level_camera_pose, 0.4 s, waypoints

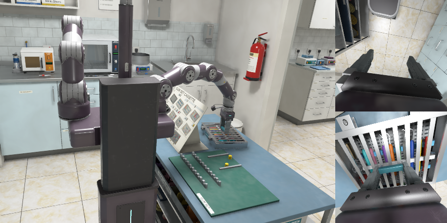R 402 709 1597, -1 100 1, -19 -1 98, 64. L -452 577 1446, 0 100 0, -93 0 -36, 94. Base. Camera 776, 2 36 93, 100 -7 0
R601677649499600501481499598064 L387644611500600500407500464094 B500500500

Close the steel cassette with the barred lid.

R600675649499600500480500598054 B501500500
